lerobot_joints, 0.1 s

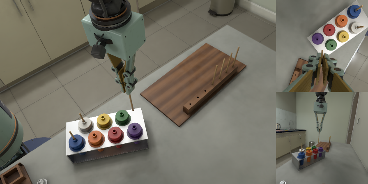R joints 51 26 116 1 37 -62, 443 -508 1083, 2 -1 -100, -17 98 -1, 4. Torso joints 173. Base. Camera 174 -884 1633, 39 48 -79, 70 -71 -9
{"j1.pos": 51.2, "j2.pos": 26.0, "j3.pos": 116.3, "j4.pos": 0.9, "j5.pos": 36.6, "j6.pos": -62.0, "grip.pos": 2, "t1.pos": 172.9, "forward.pos": 0.0, "left.pos": 0.0, "turn_left.pos": 0.0}

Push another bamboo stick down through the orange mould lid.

{"j1.pos": 53.6, "j2.pos": 23.5, "j3.pos": 121.1, "j4.pos": -0.1, "j5.pos": 35.3, "j6.pos": -63.6, "grip.pos": 0, "t1.pos": 172.9, "forward.pos": 0.0, "left.pos": 0.0, "turn_left.pos": 0.0}
